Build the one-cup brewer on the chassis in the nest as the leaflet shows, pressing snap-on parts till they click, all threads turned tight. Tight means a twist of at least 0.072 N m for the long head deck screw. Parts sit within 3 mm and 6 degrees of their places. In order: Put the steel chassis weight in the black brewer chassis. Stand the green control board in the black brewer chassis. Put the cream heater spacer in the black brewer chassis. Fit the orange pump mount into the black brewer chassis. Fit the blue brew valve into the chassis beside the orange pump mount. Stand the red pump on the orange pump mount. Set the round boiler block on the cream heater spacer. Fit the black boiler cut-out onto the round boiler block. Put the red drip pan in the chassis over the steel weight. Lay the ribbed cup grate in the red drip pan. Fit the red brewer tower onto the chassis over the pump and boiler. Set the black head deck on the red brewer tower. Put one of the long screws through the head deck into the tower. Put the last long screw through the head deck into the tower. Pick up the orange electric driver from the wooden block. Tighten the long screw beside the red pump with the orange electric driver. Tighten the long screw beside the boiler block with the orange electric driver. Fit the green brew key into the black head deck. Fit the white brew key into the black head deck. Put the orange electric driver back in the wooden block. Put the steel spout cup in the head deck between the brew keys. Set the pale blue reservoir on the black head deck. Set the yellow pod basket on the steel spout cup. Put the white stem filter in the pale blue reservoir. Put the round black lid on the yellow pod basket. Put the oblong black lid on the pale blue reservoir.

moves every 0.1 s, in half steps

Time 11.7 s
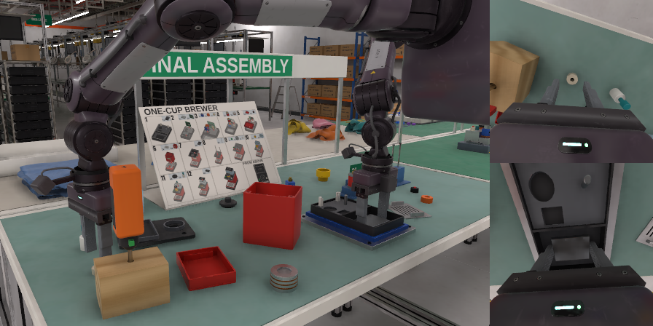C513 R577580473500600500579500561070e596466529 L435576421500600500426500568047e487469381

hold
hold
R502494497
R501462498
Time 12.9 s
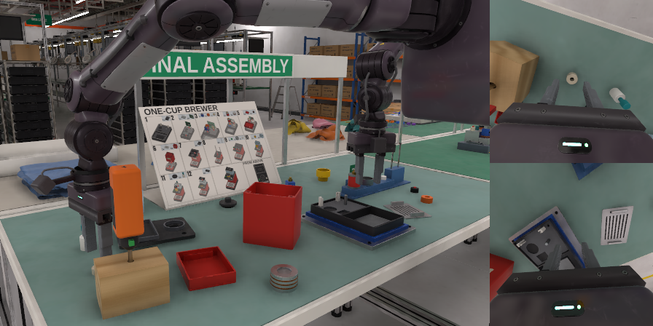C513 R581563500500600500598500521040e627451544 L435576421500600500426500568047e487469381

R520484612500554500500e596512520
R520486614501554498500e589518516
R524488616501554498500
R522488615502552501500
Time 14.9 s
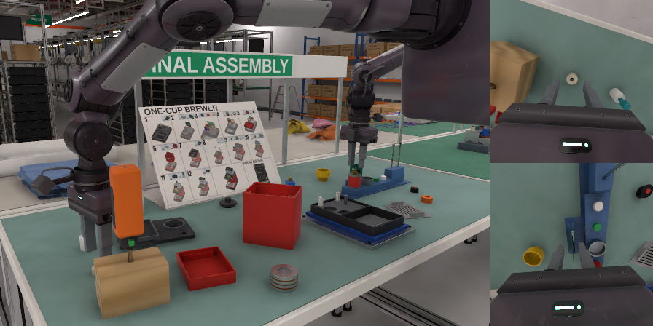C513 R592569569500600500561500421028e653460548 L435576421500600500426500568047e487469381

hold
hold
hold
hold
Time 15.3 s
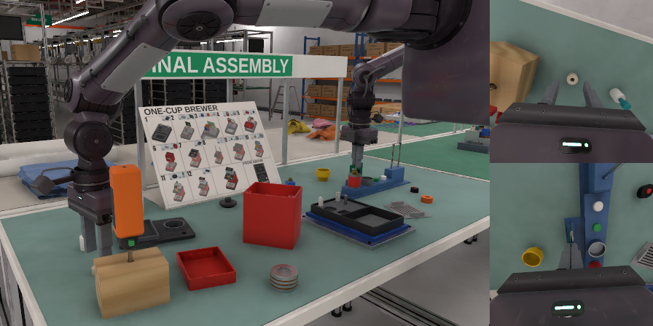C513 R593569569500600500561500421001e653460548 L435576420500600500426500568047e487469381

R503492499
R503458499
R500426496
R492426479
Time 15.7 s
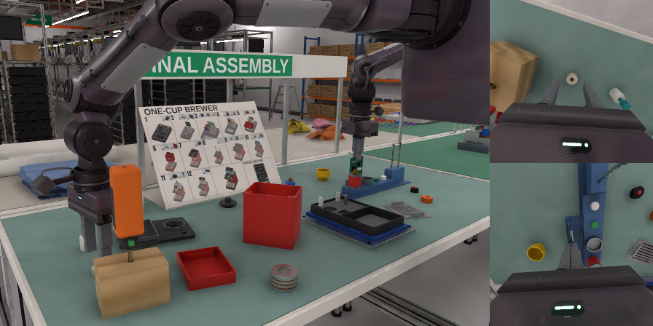C513 R592561569500600500561500421001e656457548 L435576421500600500426500568047e487469381

R483442459
R470442439
R461438423
R456450411
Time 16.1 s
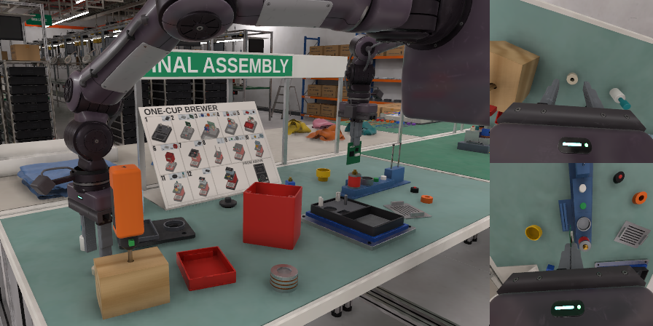C513 R586547556500600501561501421001e655452547 L435576421500600500426500568047e487469381

R453470402e451482500
R450490398e441488501
R450502398e432498500
R450512398e424504497
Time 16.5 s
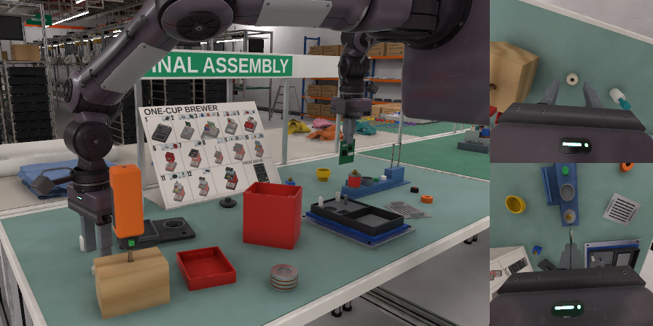C513 R574544534500600501561501421001e643449547 L435576420500600500426500568047e487469381

R450516398
R450516398
R450516398
R451518401
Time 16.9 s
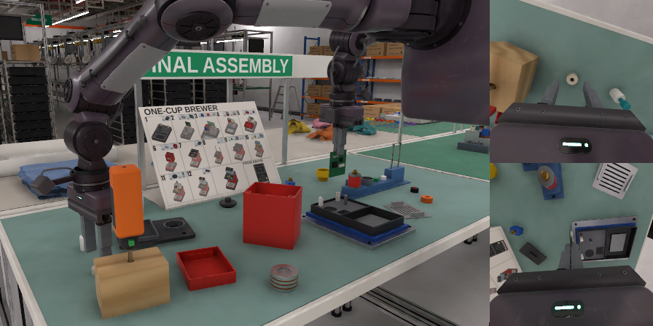C513 R563548511500600501561500421001e624452544 L435576420500600500426500568047e487469381

R457520410e414514467
R476520445
R495520482
R503512502
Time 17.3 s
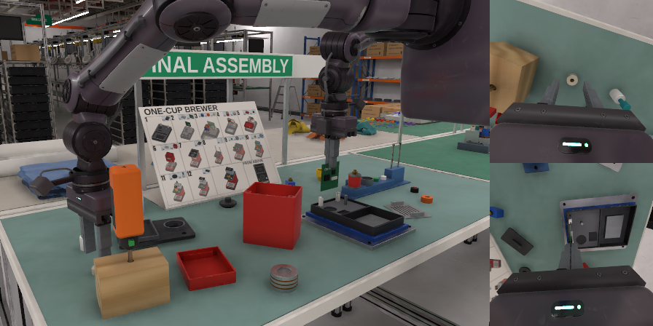C513 R556552498500600501561500421001e611455539 L434576420500600500426500568047e487469381

hold
hold
hold
R503504495496500502500 L501524498500498500500
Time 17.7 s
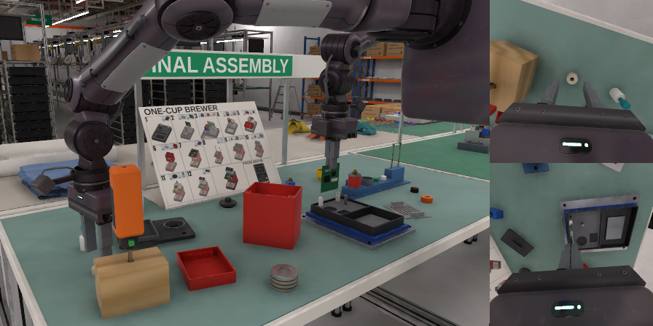C513 R557553499500600500561500421001e612455539 L435576421500600500426500568047e487469381

R505512496494500506500 L498546499
R506512499 L500538500
R504508500 L503520502500500500500
R508504503
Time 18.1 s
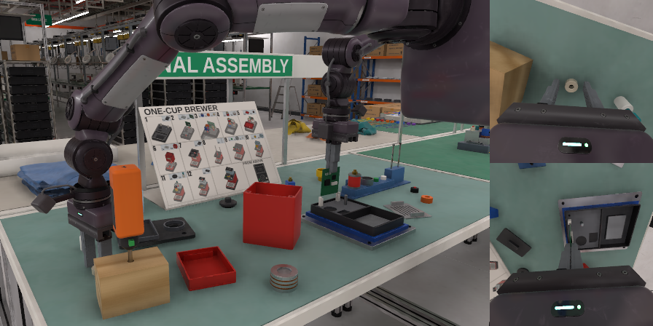C513 R557556498497600498561500421001e614457540 L434584421500600500426500567047e486472385

R511500505 L503500499
R508502503499502502500
R503504502
R499504502500502500500
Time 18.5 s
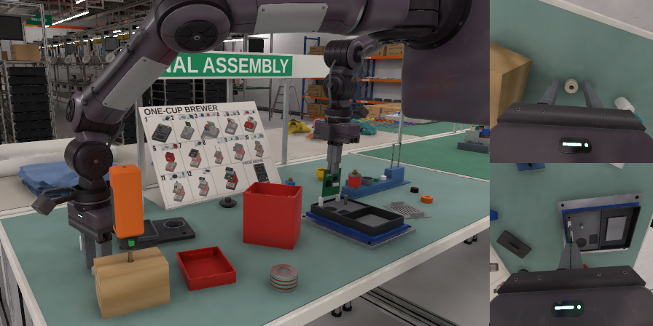C513 R558556499497600497561500420001e615458541 L434585421500600500426500567047e486472385

R495502504
R498504499502496497500
R500502496506494494500
R501504494
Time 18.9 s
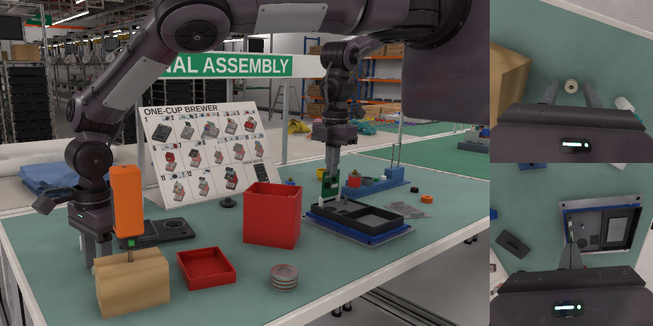C513 R557557499499600498562499421001e612458540 L434585421500600500426500567047e486472385

R501506498503502499500
R503504499
hold
R503498499499500502500
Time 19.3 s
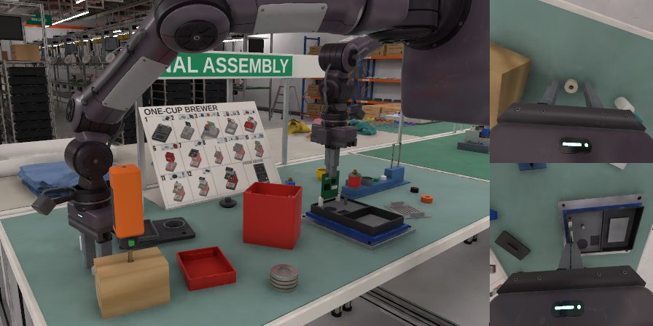C513 R557558499500600500561500421001e611459539 L434585421500600500426500567047e486472385

hold
hold
R501510498
R501518498
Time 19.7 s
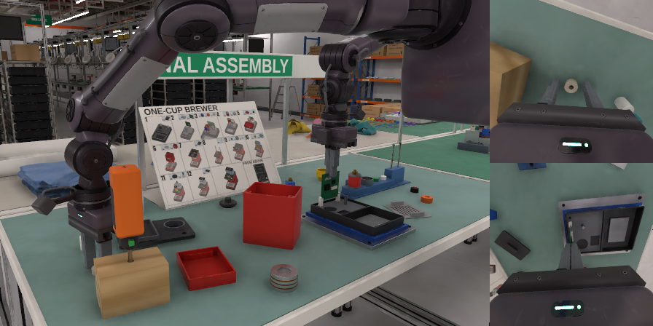C513 R557559499500600500561500421001e611459539 L434584421500600500426500567047e486472385

R501518498
R501512498
R501506498
hold
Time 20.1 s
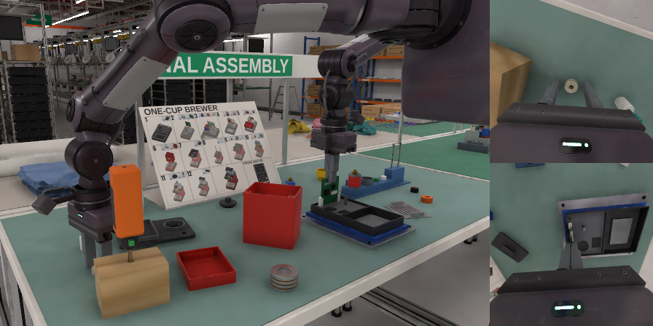C513 R557562499500600500561500421001e610461539 L434584421500600500426500567047e486472385

hold
hold
R501500498
R501500498500500500511 L503498499500500500469
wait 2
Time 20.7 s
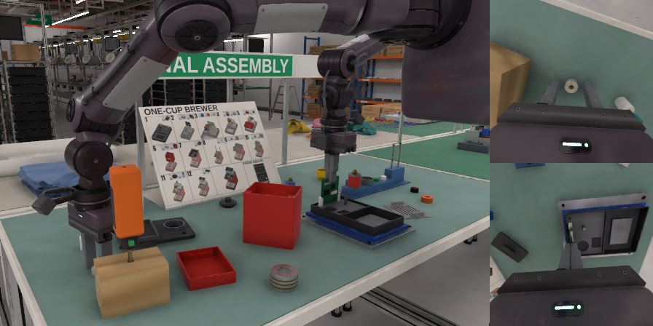C513 R557562499500600500561500421001e610461539 L434585421500600500426500567047e486472386

hold
hold
L503496499
hold
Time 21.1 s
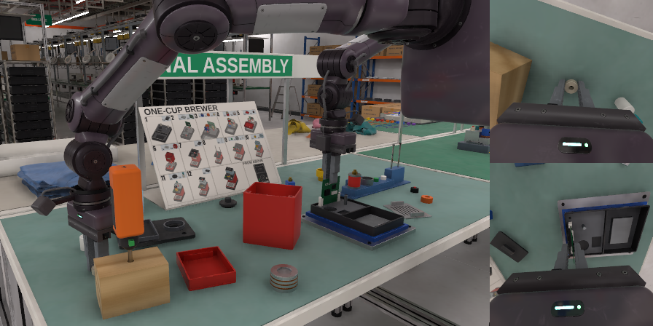C513 R556562499500600500561500421012e610461539 L434585421500600500426500567025e486472385

hold
R503494499 L503492499
R503470499 L503470499
R509448501500502500540e512468503 L503444499
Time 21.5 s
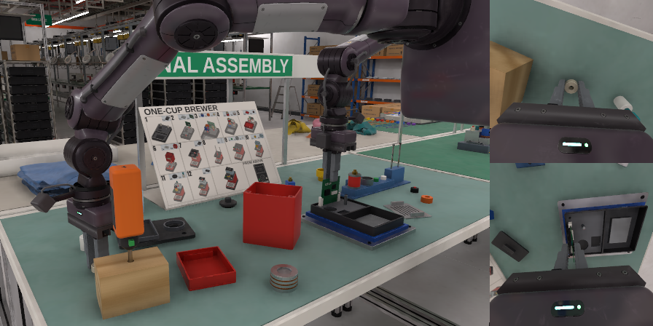C513 R556559499500600500561500421012e610460539 L434582421500600500426500567025e486471384

R531456510500508500540e530470512 L504418498
R560476521500518500540 L506400499
R588494534500526500540 L506392501
R604506541500532500540 L510398504498502499500
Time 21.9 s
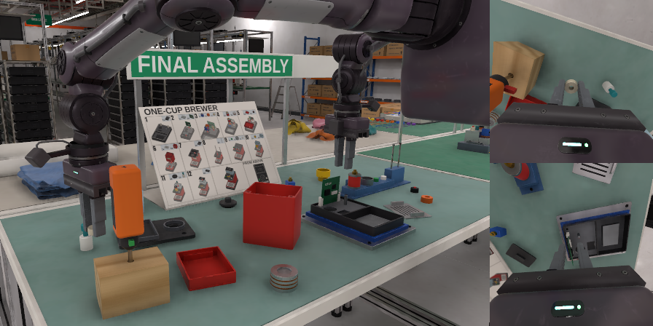C513 R568553503500600500551500414030e623456544 L434562421500600501426500567025e488466377

R608520542498534499528 L531432515498510499500
R609530540498534499500e613516519 L556468531500520500500
R609534540500534500500e613516507 L583486545500530500500e508496486
R608532539500534500500e620520497 L601488556500538500500e506492494
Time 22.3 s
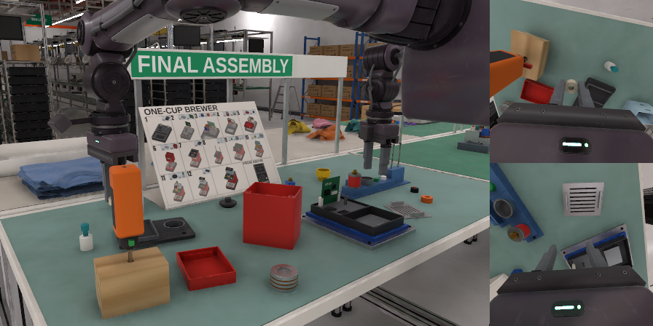C513 R592559513500600499526499404058e649460548 L445552427500600500436500577025e491465372

R609532540500534500500e628522484 L611488560500540500500
R608534542500534500500 L611490560500540500500
R607534541501534498500e633536453 L610492562501542498500
R607534541501534498500 L610492562499542497500
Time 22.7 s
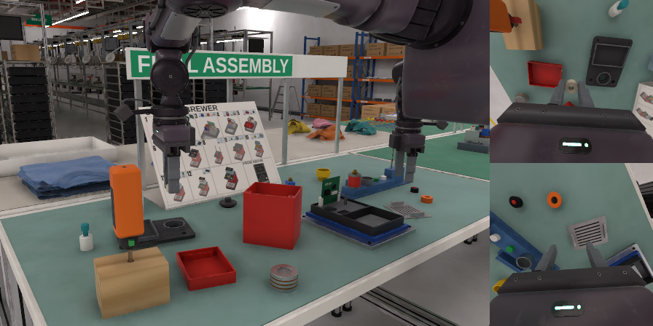C513 R615566522500600499500499400058e679466542 L469550441499600500463500593025e490464373

R605534540500534500500 L611492560499540497500
R595534536500532500500 L609492559501540498500
R560530521501520498500 L609494559501540498500
R522522507 L608496561500540500500e480480584
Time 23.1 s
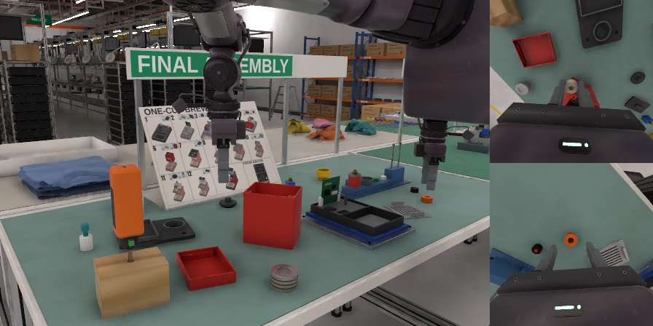C513 R634573529500600499479499402058e699470527 L490549453500600500490500600025e486461384

R502512501 L606500561501540498500e488462599
L606500561501540498500e494462607
L607498560500540500500e500472613
L610498557500542500500e511482622
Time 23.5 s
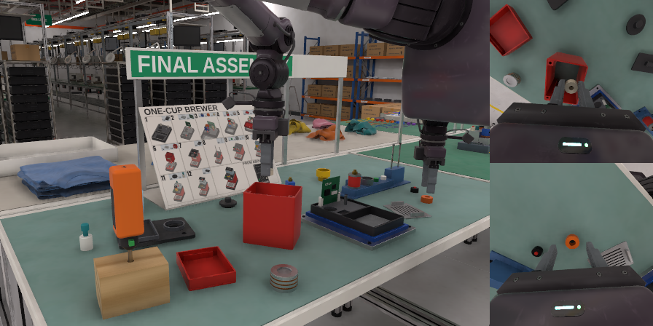C513 R634576529500600499479499402058e699470528 L514549467500600499521501598025e484454408

L609500559501540498500e522490623
L608504558501540498500e534498623
L607508560501540498500e545500620
L607512560501540498500e555502615
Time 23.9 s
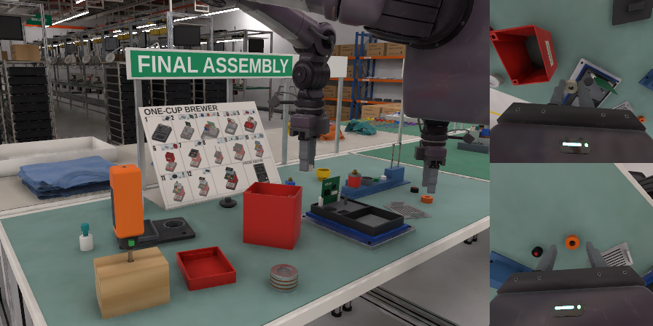C513 R634576529500600499479499402058e699470528 L541550482500600499554501584025e492452436

L605516559503540499500
L603520555503538499500
L584532543500532500500
L559544530500524500500
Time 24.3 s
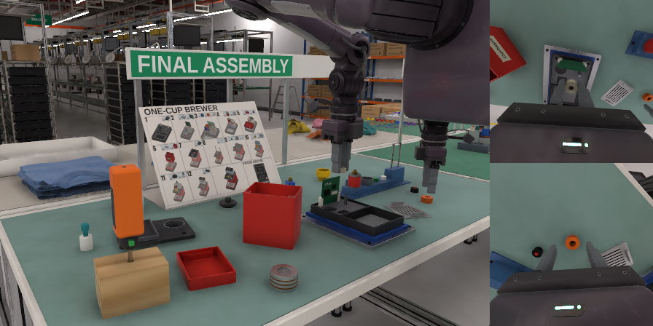C513 R635576529500600499479499402058e699470528 L561554494500600500574500568025e507456458

L531550515503512499500
L508548503503504499500
L498538496e500532504
L498526496
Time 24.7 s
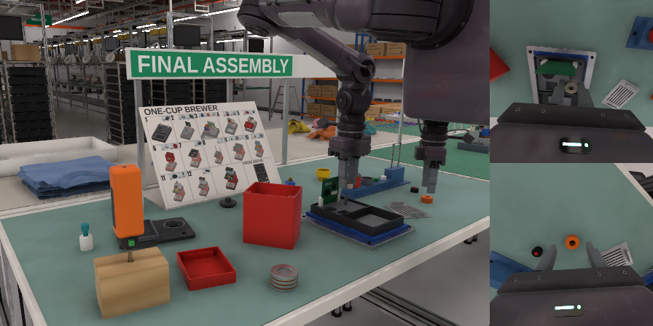C513 R634576529500600499479499402058e699470528 L567565497500600500579500561025e511463462

L499512497
hold
R501498498
hold
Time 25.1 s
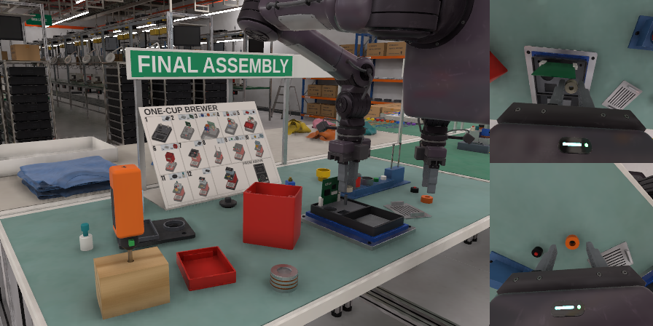C513 R634576529500600499479499402058e699470528 L567567497500600500579500561025e511464463

hold
hold
R498498496 L498500496
R496498495 L496502495
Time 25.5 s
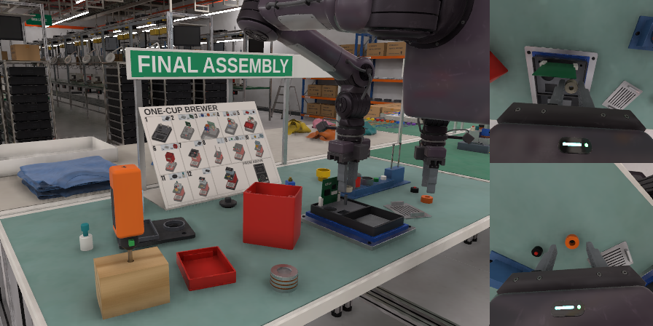C513 R634576529500600499479499402058e699470528 L567567497500600500579500561025e511464463

hold
hold
L499498497
hold
R499504497 L501500498499500502500
